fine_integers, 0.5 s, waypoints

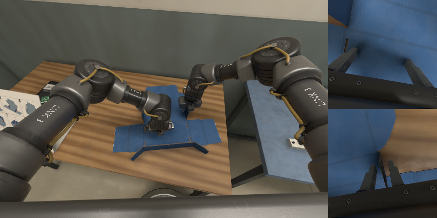R 592 -145 51, 22 1 -98, 5 -100 0, 28. L 491 12 17, 35 3 -93, 7 -100 0, 109. Base. Head -2 53. Camera 120 -2 695, 60 -2 -80, -3 -100 0
59230,-14466,5077,-31142,-727,-3404,2800,49065,1152,1735,-30740,-1106,-5635,10949,0,0,0,-276,9332

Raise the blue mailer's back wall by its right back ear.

59457,-14479,4898,-31174,-515,-3314,2643,49012,1248,537,-30614,-1065,-5400,11000,1,1,-6,-281,9331
